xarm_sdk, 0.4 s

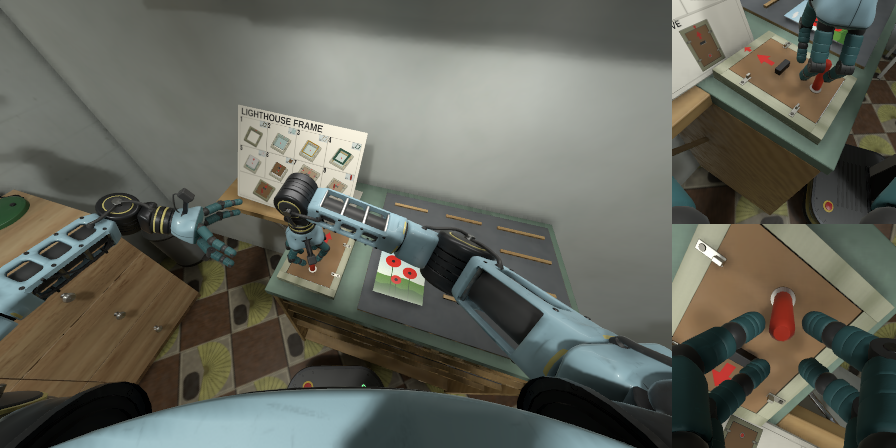R 419 70 77, 0 -1 -100, -29 96 -1, 23, tips 19 -20 131, 19 20 131, -19 18 131, -19 -18 130. L 445 237 151, 12 -89 -44, -97 -21 16, 112, tips 19 88 117, 19 -88 117, -19 -88 118, -19 87 118. Base. Camera 127 2 603, 60 -1 -80, -1 -100 0
right.set_servo_cartesian([419.1, 69.7, 76.7, -179.5, 0.0, -163.0])
right.set_gripper_position(175)
right.move_thumb(18.5, -19.6, 131.2)
right.move_index(18.6, 19.5, 130.6)
right.move_middle(-18.6, 18.2, 130.6)
right.move_ring(-18.6, -18.1, 130.5)
left.set_servo_cartesian([445.2, 236.5, 150.9, 160.5, -62.3, -60.5])
left.set_gripper_position(850)
left.move_thumb(18.6, 88.5, 117.3)
left.move_index(18.6, -88.5, 117.3)
left.move_middle(-18.6, -87.9, 117.6)
left.move_ring(-18.6, 87.5, 117.9)
base.move(0.0, 0.0, 0.0)

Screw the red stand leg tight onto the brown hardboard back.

right.set_servo_cartesian([406.4, 82.1, 76.4, -179.7, 0.0, -104.8])
right.move_thumb(18.5, -19.2, 130.8)
right.move_index(18.6, 19.1, 130.6)
right.move_middle(-18.6, 20.0, 131.2)
right.move_ring(-18.6, -19.4, 130.8)
left.set_servo_cartesian([445.2, 236.6, 150.8, 160.5, -62.2, -60.6])
left.move_thumb(18.6, 88.5, 117.4)
left.move_index(18.6, -88.6, 117.6)
left.move_middle(-18.6, -88.5, 117.0)
left.move_ring(-18.6, 88.8, 116.7)
base.move(0.2, 0.0, 0.0)
